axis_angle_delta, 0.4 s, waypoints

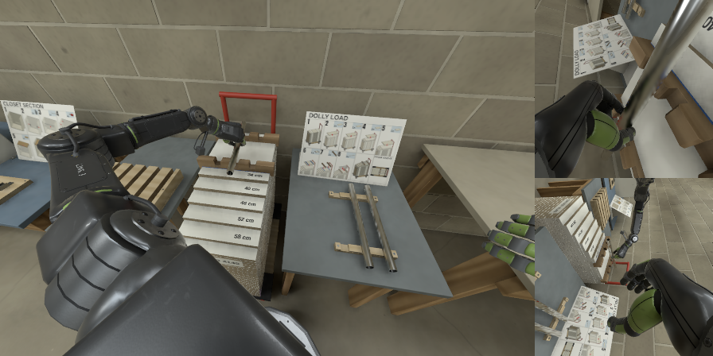R 383 -163 385, 64 45 -63, -45 88 17, 57, tips 15 11 124, 21 83 125, 3 82 126, -12 82 122, -28 84 110. L 498 549 188, 47 34 -82, -59 81 0, 9, tips 16 -30 124, 15 -63 125, 7 -45 63, -10 -42 56, -22 -42 51. Base. Head 39 46. Camera 84 52 634, 54 44 -72, 63 -78 0

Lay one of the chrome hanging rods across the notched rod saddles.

right position: 0.0 0.0 0.0; rotation: 0.44 0.90 -0.03 0.1; gripper: 5.7; thumb: 0.0 0.0 0.0; middle: 0.0 0.0 0.0; ring: 0.0 0.0 0.0; little: 0.0 -0.1 0.0
left position: 0.8 7.3 -0.9; rotation: 0.04 -0.10 -0.99 5.0; gripper: 0.0; thumb: 0.1 -1.8 -0.6; index: 0.3 1.8 -0.6; middle: 0.0 0.0 0.0; ring: -0.1 0.0 0.1; little: 0.1 0.0 0.0
base: 0.0 0.0 0.0
